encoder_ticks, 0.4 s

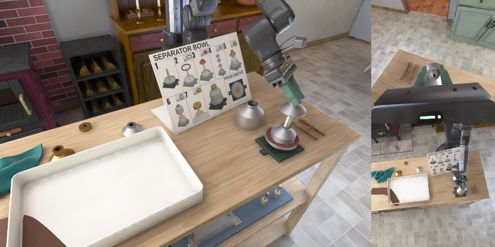R joints 8 48 66 43 34 117, 769 -58 202, 64 30 -71, 43 -90 0, 31. Torso joints 536. Base. Camera 1106 -614 574, -68 36 -64, 47 88 0
2137,2592,2797,2542,2438,3379,31,536,0,0,2048

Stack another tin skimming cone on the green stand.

2141,2622,2802,2583,2416,3328,25,536,0,0,2048
